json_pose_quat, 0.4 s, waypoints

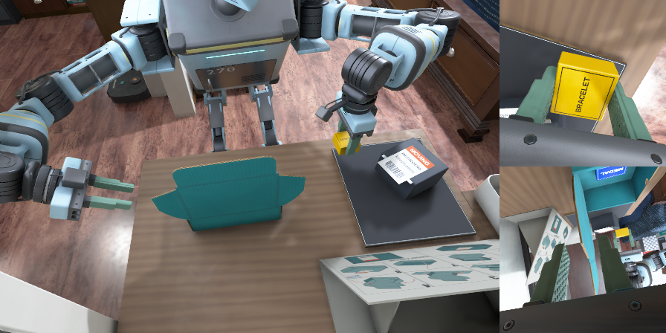R 617 -270 202, 0 85 -53, -100 0 -1, 30. L 502 240 136, -1 1 -100, -100 -5 1, 50. Base. Camera 965 -24 708, -60 2 -80, 13 99 -7
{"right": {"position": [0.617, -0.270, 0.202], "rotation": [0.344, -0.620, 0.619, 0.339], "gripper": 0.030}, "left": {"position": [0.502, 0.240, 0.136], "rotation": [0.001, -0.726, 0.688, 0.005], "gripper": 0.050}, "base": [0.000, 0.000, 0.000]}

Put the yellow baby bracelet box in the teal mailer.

{"right": {"position": [0.618, -0.270, 0.201]}, "left": {"position": [0.520, 0.092, 0.130], "rotation": [0.001, -0.715, 0.699, 0.005], "gripper": 0.045}}
